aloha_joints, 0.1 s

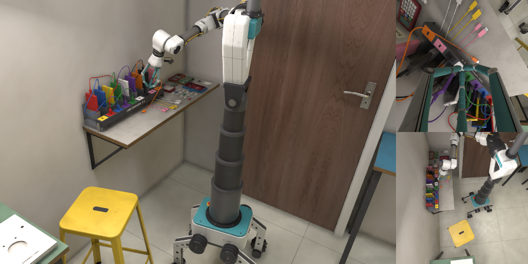R joints 69 55 -96 123 46 -78 -21, 542 -225 973, 32 -9 -94, -10 99 -13, 5, tips 0 -8 199, 8 4 199, -8 5 199. Torso joints 518. Base. Camera -279 1321 1737, 27 -81 -52, -94 -34 4
[1.207, 0.957, -1.683, 2.155, 0.810, -1.354, -0.363, 0.03, 0.000, -0.008, 0.199, 0.008, 0.004, 0.199, -0.008, 0.005, 0.199, 0.518, 0.000, 0.000, 0.000]

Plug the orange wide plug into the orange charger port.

[1.061, 0.900, -1.784, 2.078, 0.424, -1.265, -0.302, 0.00, 0.000, -0.003, 0.199, 0.004, 0.002, 0.199, -0.004, 0.003, 0.199, 0.518, 0.000, 0.000, 0.000]
